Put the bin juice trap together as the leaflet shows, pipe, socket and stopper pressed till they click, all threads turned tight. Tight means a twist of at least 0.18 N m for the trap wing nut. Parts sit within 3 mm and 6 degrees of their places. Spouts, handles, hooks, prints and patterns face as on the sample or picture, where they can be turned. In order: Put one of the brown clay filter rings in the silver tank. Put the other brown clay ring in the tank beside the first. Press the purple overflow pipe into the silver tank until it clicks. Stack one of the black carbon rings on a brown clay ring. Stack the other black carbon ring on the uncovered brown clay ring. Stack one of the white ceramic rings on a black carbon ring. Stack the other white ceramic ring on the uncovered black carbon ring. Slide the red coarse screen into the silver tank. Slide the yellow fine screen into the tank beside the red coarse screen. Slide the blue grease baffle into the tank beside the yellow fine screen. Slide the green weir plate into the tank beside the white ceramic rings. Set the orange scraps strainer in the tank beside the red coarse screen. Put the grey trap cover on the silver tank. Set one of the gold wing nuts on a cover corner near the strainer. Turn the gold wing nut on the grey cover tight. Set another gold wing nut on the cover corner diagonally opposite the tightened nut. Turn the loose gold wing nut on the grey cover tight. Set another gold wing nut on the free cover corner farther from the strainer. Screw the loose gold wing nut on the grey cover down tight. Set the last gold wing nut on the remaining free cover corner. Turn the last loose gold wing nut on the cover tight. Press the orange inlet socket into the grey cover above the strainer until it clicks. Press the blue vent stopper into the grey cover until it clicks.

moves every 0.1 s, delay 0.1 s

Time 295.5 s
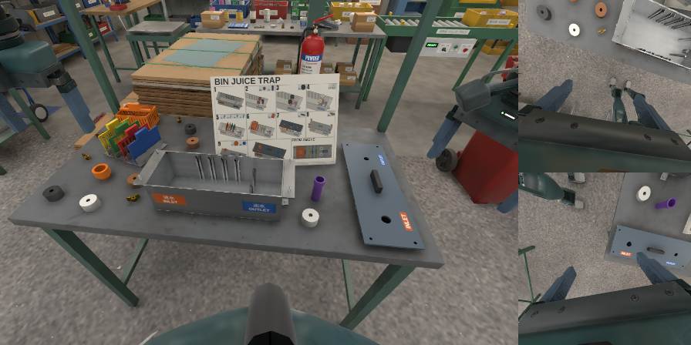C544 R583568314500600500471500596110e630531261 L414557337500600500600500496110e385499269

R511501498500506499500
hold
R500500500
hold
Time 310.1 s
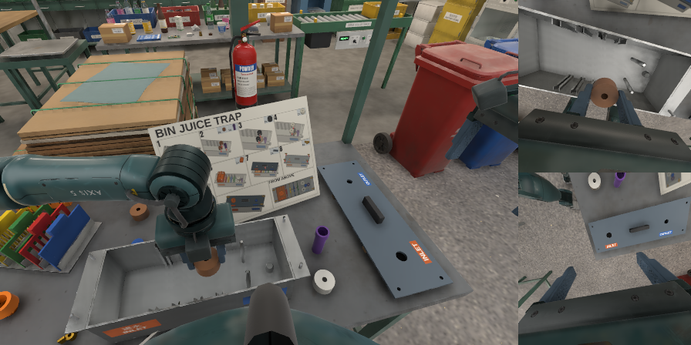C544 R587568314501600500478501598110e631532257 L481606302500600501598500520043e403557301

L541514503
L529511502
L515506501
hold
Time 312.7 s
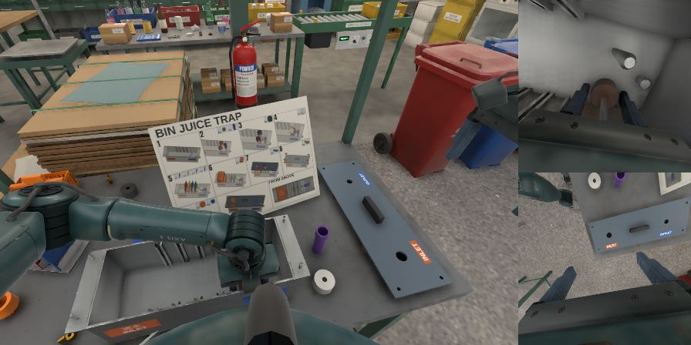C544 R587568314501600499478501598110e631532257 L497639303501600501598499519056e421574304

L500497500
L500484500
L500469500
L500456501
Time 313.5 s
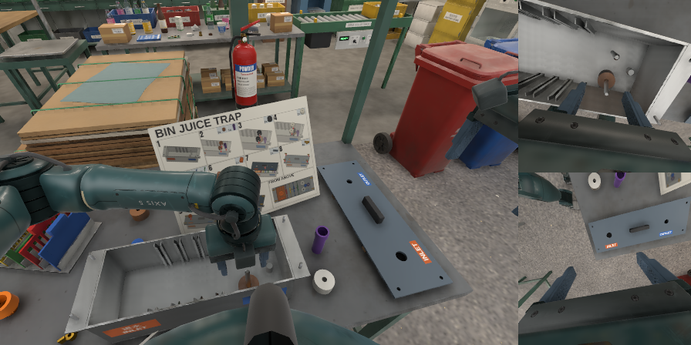C544 R587568314501600500478501598110e631532257 L495616304501600501598499519066e418563307

L456489527502500501500
L452495526502500501500
L449496523503500501500
L448497518
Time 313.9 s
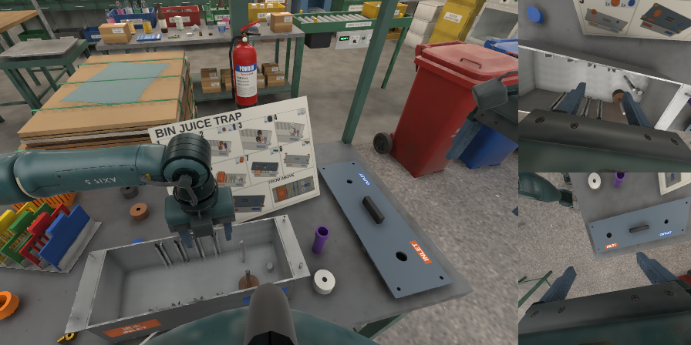C544 R587568314501600500478501598110e631532257 L475609317499600505598500519066e402556301

L447498513503500500500
L446499510503500501500
L445500510503500501500
L448501517503500501500
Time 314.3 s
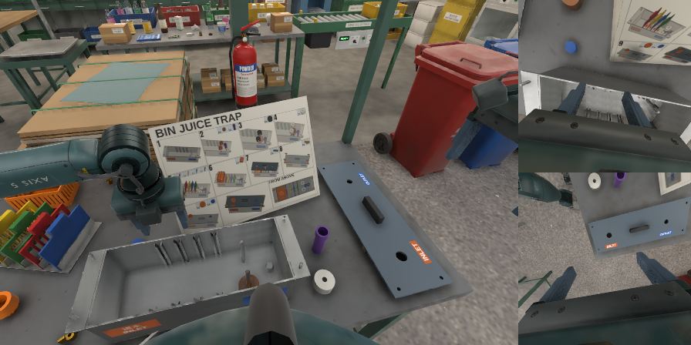C544 R587568314501600500478501598110e631532257 L451608323499600509598499519066e385552287

L452501524503500501500
L458500533503500501500
L463500540503500501500
L468502545503500501500
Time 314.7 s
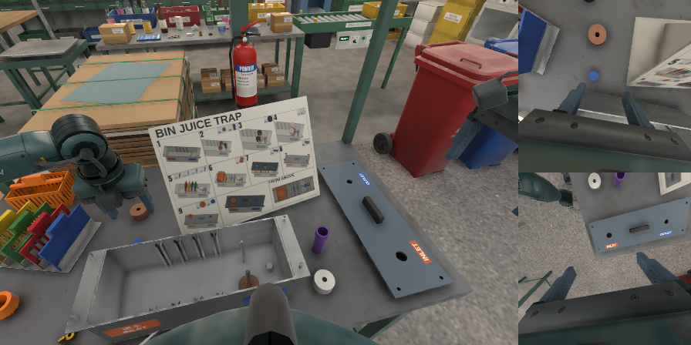C544 R587568314501600500478501598110e631532257 L431608336498599514598499519066e377549276

L473505546
L478517543502500501500
L483529535503500501500e512508516
L490533521
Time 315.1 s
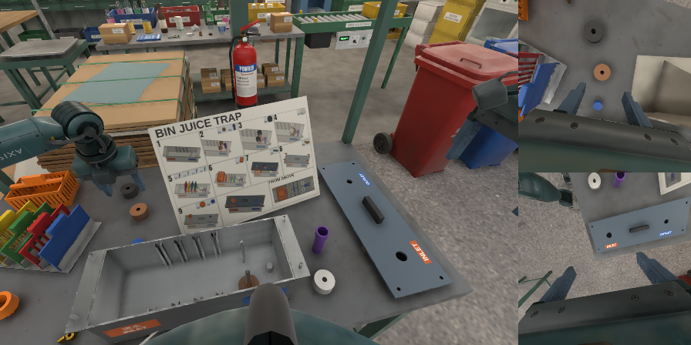C544 R587568314501600500478501598110e631532257 L421611353497599516598500519066e380551281

L496529509
L500518502
hold
L501500500
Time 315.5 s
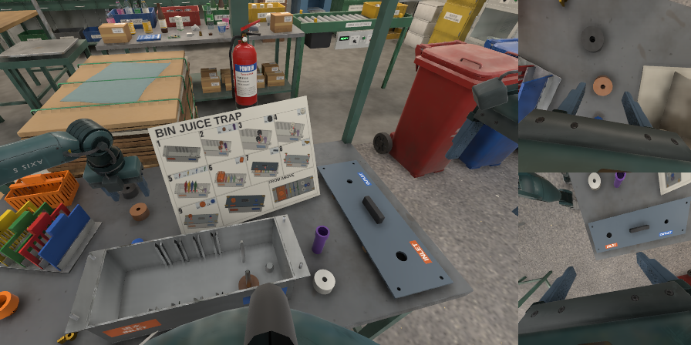C544 R587568314501600500478501598110e631532257 L418623359497598518598500519066e383554284

hold
hold
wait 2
L500511498
L500522497500499500500
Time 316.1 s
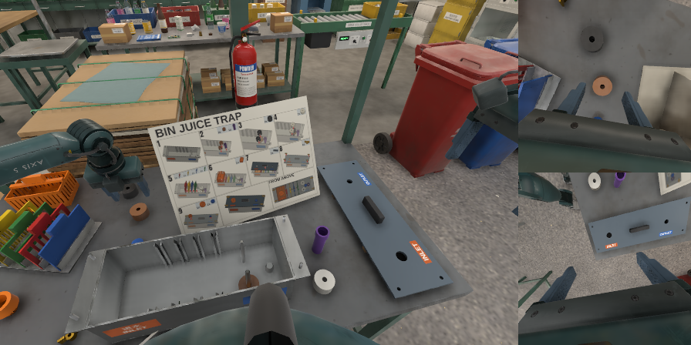C544 R587568314501600500478501598110e631532257 L418623359497598518598500519066e383554284

L499530498
L499530499
L500525498
L500516499
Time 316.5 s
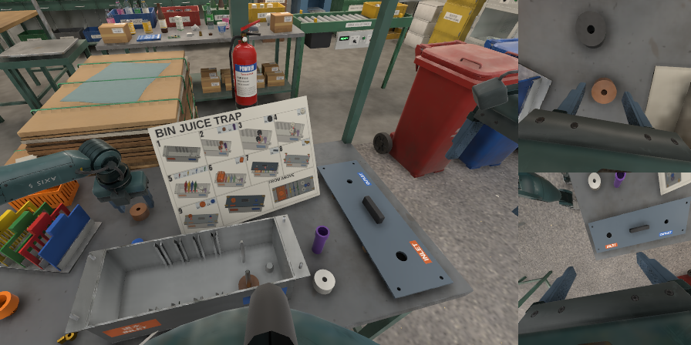C544 R587568314501600500478501598110e631532257 L418636358497598518598500520066e384558285

L500507500
L500502500
hold
L500500500500500500467
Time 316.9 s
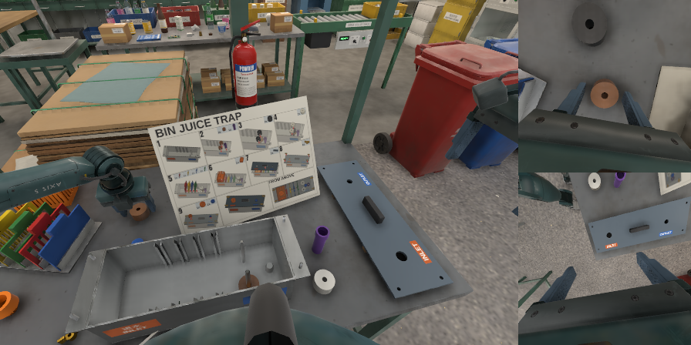C544 R587568314501600500478501598110e631532257 L418639358497598518598500520066e385560285

hold
hold
hold
hold
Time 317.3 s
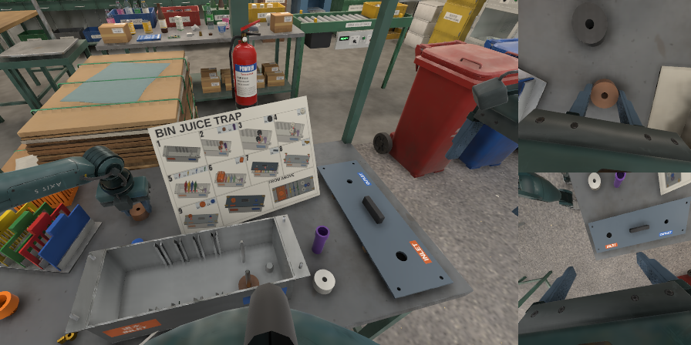C544 R587568314501600500478501598110e631532257 L418639358497598518598500520044e385560285

hold
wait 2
L500486500
L500470500
L500457500
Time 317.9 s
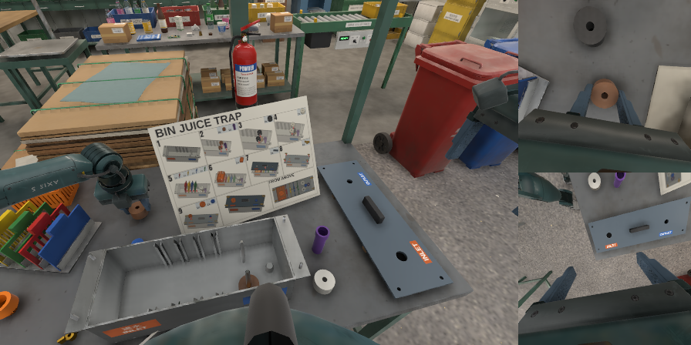C544 R587568314501600499478501598110e631532257 L418635358497598518598500520043e385559284

L501451500
L502448499
L505450495
L513456485
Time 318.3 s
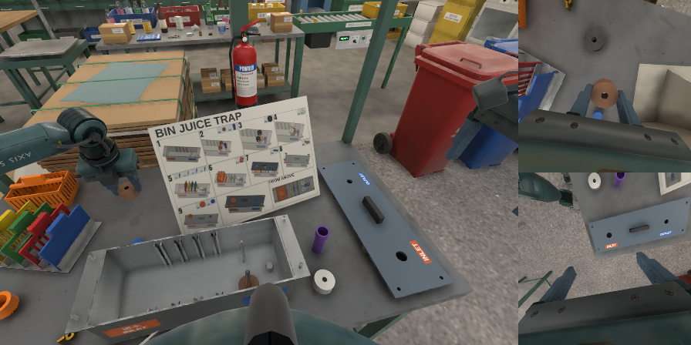C544 R587568314501600499478501598110e631532257 L419613357496598518598500520043e381552283

L523466475500500500500
L530479468
L534492464
L535499462e498496498
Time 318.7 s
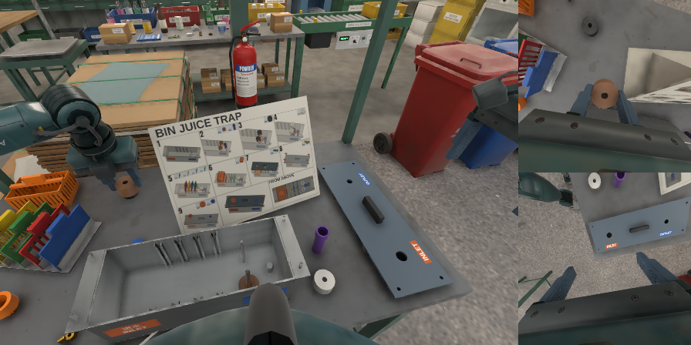C544 R587568314501600499478501598110e631532257 L429601345496598519598500520043e379547280

L537500462e502499503
L540500466e508503511
L543501470
L546501477
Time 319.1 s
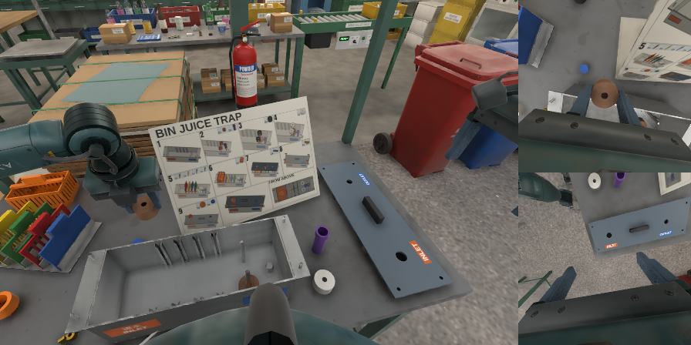C544 R587568314501600500478501598110e631532257 L445601329497598518598500520043e380547281

L549500483
L551500490
L553500494
L553500497
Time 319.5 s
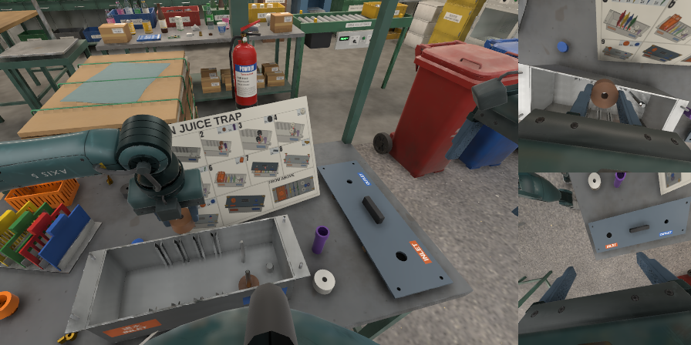C544 R587568314501600500478501598110e631532257 L467601322497598518598500520043e392550295

L552501498
L548509498
L543518498
L528524498
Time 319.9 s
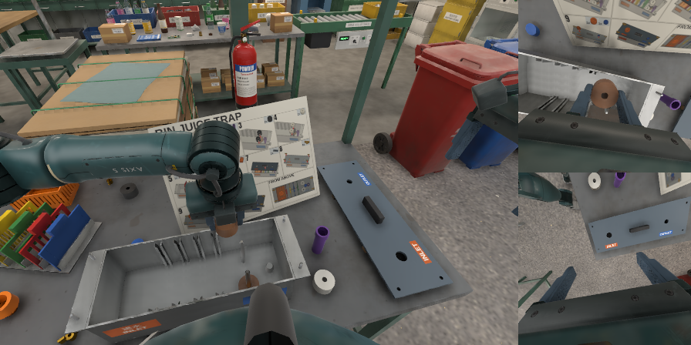C544 R587568314501600500478501598110e631532257 L489604320496598518598500520043e412554307

L512523499
L502515500
hold
hold
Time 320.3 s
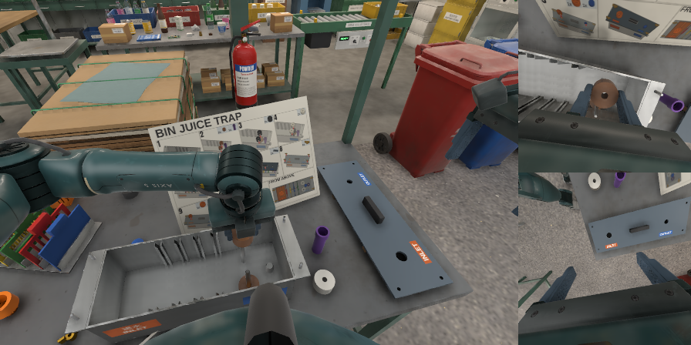C544 R587568314501600500478501598110e632532257 L494611320497598518598499520043e420559309

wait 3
L500500500
hold
hold
L499506499
L499512499
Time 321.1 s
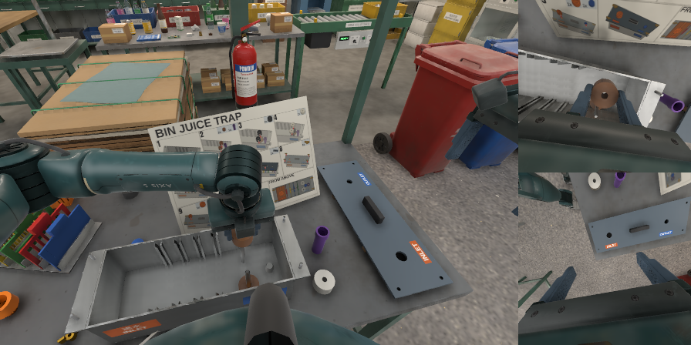C544 R587568314501600500478501598110e631532257 L494611320497598518598499520043e419559309

L499515499
L499517500
L500528500
L500538500
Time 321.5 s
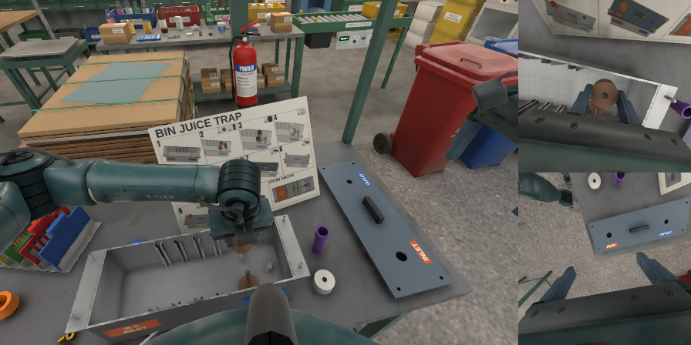C544 R587568314501600500478501598110e631532257 L493619320497598518598499520043e419562308

L500539500
L500534500
L500525499
L500517499
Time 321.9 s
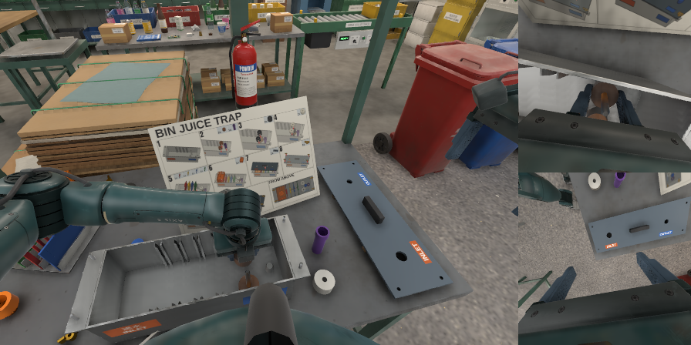C544 R587568314501600500478501598110e631532257 L494633320497598518598499520043e420569306

L500508500
hold
hold
R491509503500500500460 L500501500500500500513
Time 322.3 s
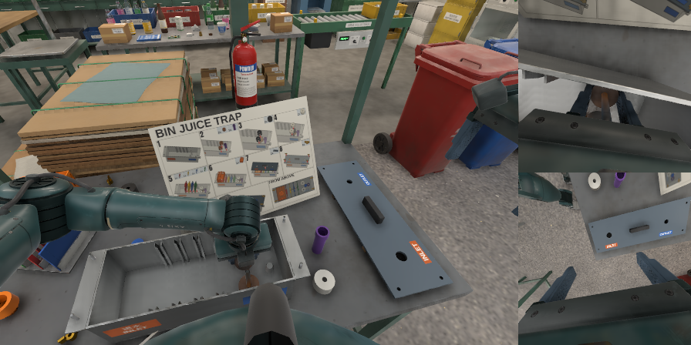C544 R587568314501600500478501598110e631532257 L494638320497598518598499520043e420571305

R481518505500500500460
R472526507500500500460
R467530509500500500460 L500498500
R465533510500500500464 L500485500
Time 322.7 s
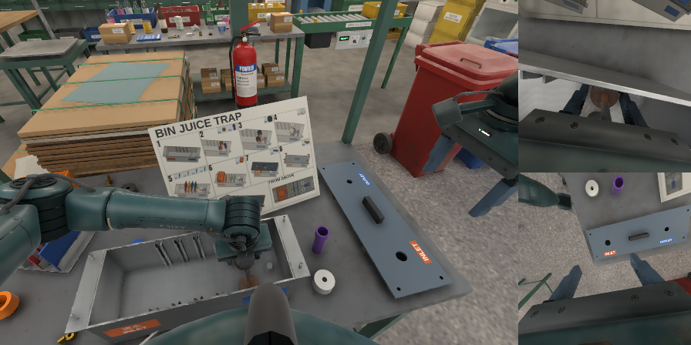C544 R578577316501600499478501598083e630533262 L494638320497598518598499520056e420571305

R465533509 L500469500
R465532509 L500455500
R465532509 L499448500
R464533509e479508529 L496446501e498484504
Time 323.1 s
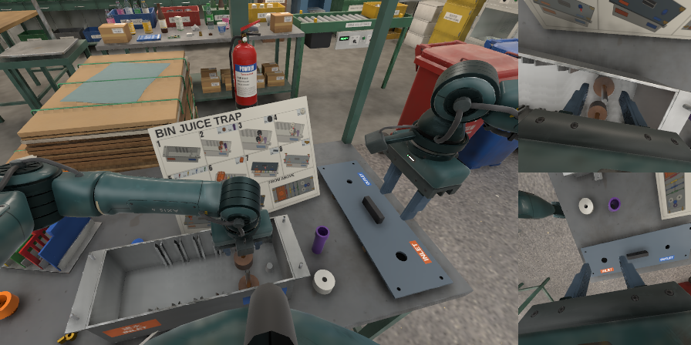C544 R563591320501600499478501598052e623536274 L493623320497598518598499520056e419565307

R464533510 L491446500e490473504
R465532510 L483449500
R467531509501501501500 L478449501
R473526507 L477451500
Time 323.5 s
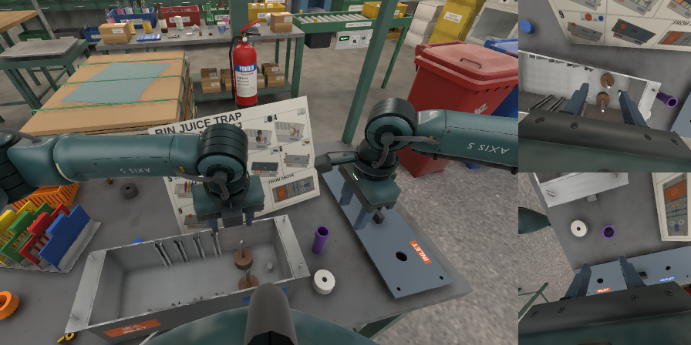C544 R547605324501600499478501598052e613541287 L488600320497598518598499520056e415553308

R480518505 L477450500e479466493
R490509502500500500500e493501506 L476451501e478460490
Re498502502 L473453501e475458485
L466459500e472469479
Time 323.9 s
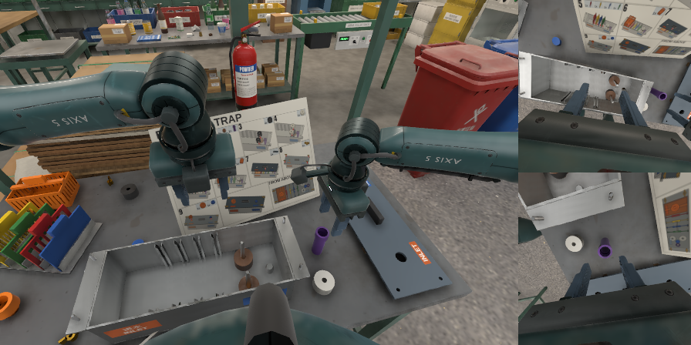C544 R540613326501600500479501598052e606544293 L477579320497598518598500520056e405539305

L458468501e466484473
L450481501e462496467
L447492501
L445497501
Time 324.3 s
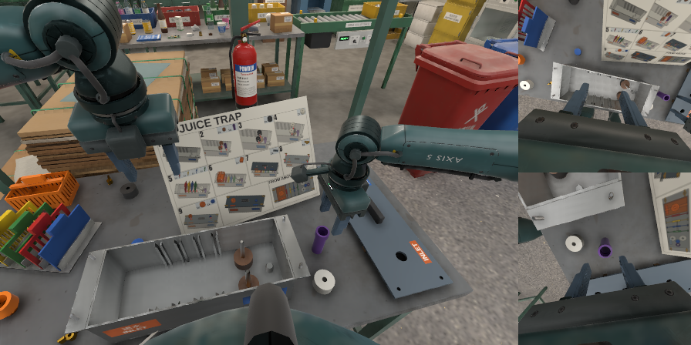C544 R540612326500600500479500598052e606545293 L458567321497598518598500520056e390530294

L445500501
L445501501
L447501501
L456500501
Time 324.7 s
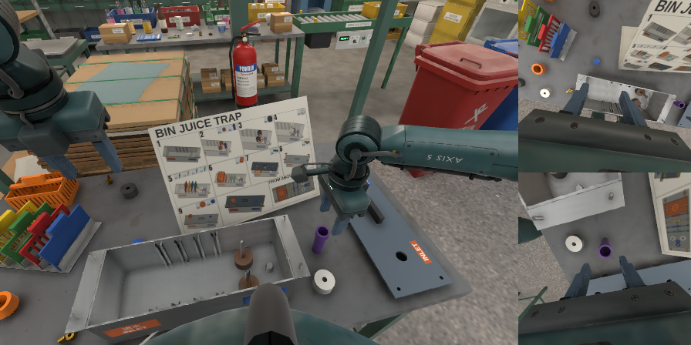C544 R540612326500600500479500598052e606545293 L434566322497598518598500520056e376534275

L468500501
L483500501
hold
L500500500
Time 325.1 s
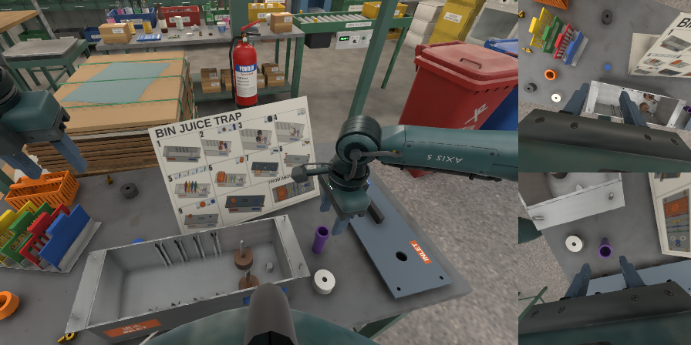C544 R540612326500600500479500598052e607545293 L422566322496598518598500520056e371536264

L500500500
hold
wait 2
R496510501
R494522501
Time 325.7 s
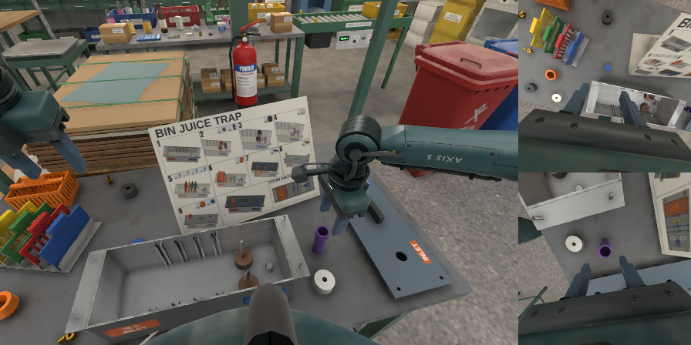C544 R540612326500600500479500598052e606545293 L422566322496598518598500520056e370536264

R495530500
R497532501
R498526500
R499516500
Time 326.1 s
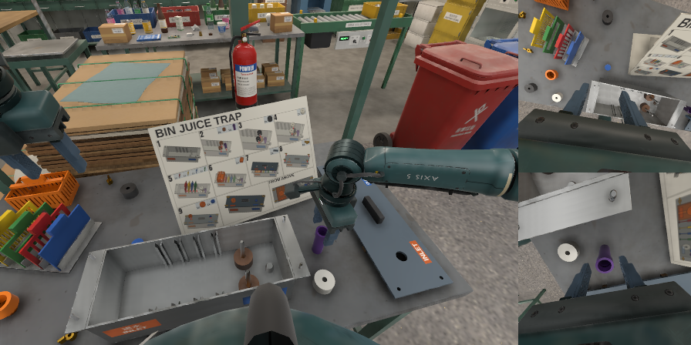C544 R538625327501600499479501598052e603550295 L422566322496598518598500520056e370536264

R500508500
hold
hold
R501499500500500500469
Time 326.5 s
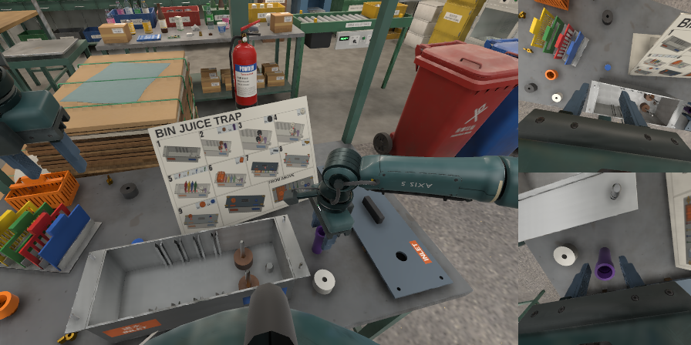C544 R538628327500600500479500598052e603553295 L422566322496598518598500520056e370536264

hold
R500500500
hold
hold
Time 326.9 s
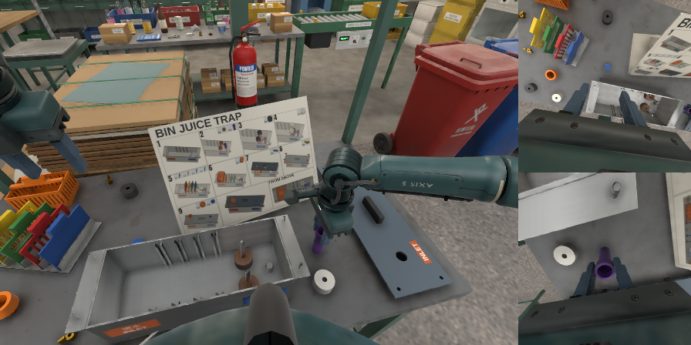C544 R538628327500600500479500598031e603553295 L422566322496598518598500520056e370536264

hold
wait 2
R499487500
R497473499
R493461497
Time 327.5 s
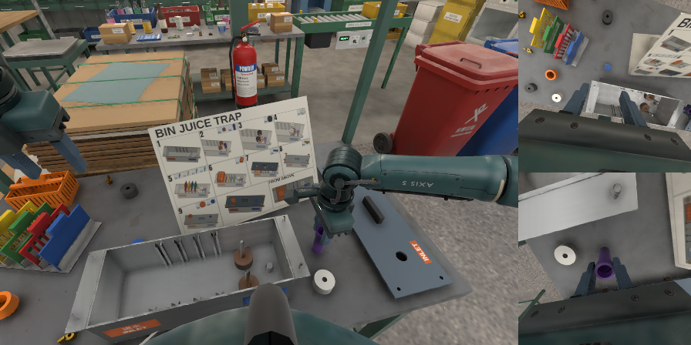C544 R538626326500600500479500598031e603552295 L422566322496598518598500520056e370536264

R490454495
R488452495
R487452494
R485453493e492475506 Le500501500
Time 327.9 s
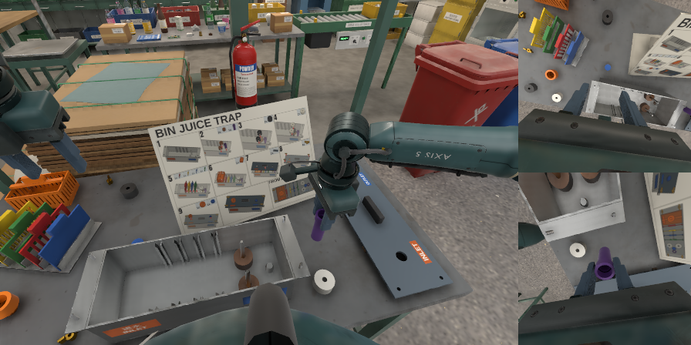C544 R534607325500600500479500598031e603544296 L422566322496598518598500520056e370536264

R482457492
R472471488
R462488483
R459508482
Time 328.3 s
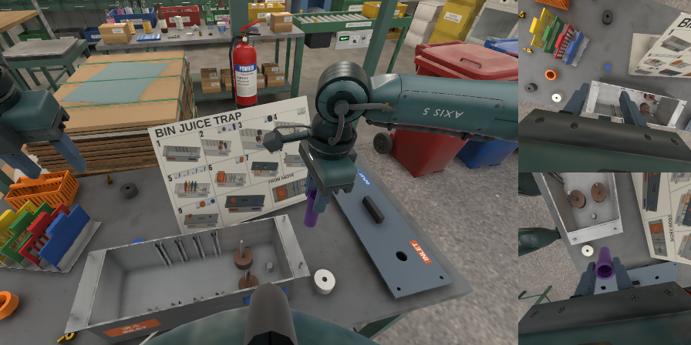C544 R525589321501600500479500598031e597534300 L422566322496598518598500520056e370536264

R463521484
R472523488
R481518492
R491511496
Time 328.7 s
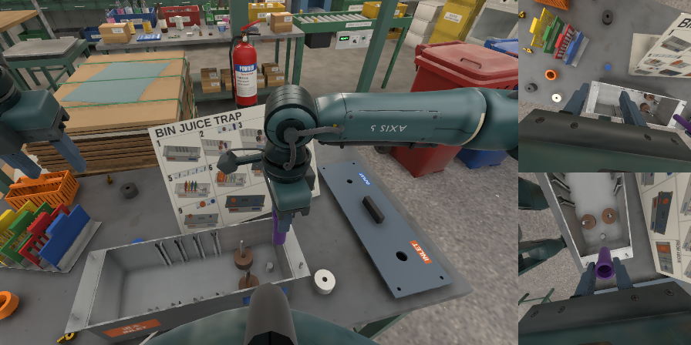C544 R510596314501600500479500598031e584537306 L422566322496598518598500520056e371536264

hold
hold
hold
hold
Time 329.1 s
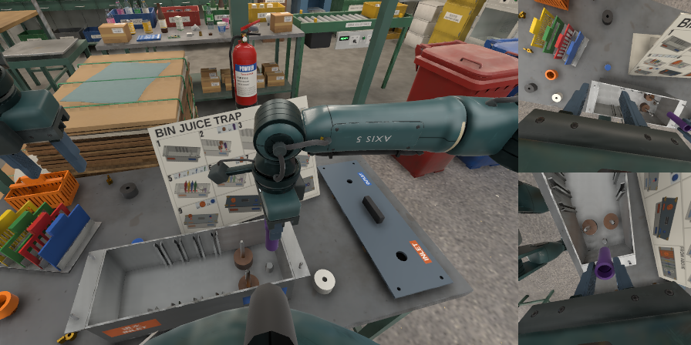C544 R507598313501600500479500598031e582539307 L422566322496598518598500520056e370536264

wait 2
R500511499501499500500
R499525499
R499537499
R500543500
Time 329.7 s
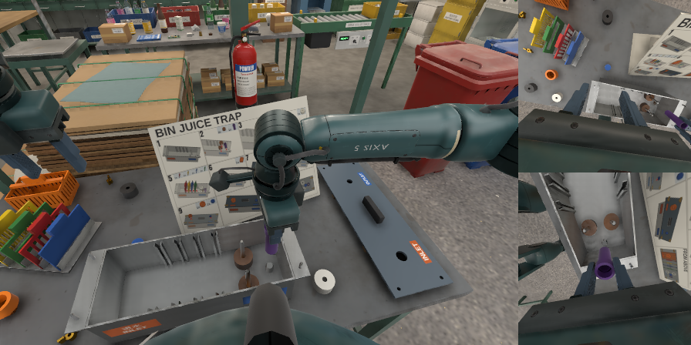C544 R507604313501600501478500598031e582542307 L422566322496598518598500520056e371536264

R500537500
R500526500
R500517500
R500514500
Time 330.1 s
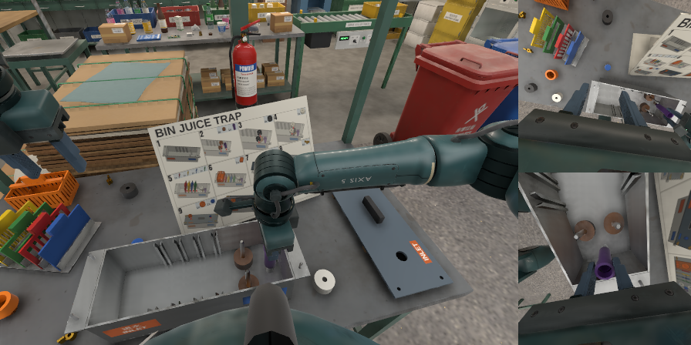C544 R507619313501600501478500598031e581550306 L422566322496598518598500520056e370536264

R500514500
R500514500
R500508500
hold
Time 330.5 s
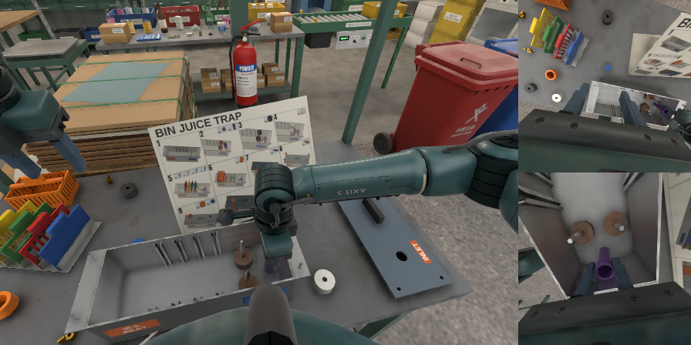C544 R507625313500600501478500598031e580553306 L422566322496598518598500520056e371536264

hold
R500504500
R500508500
R500512500
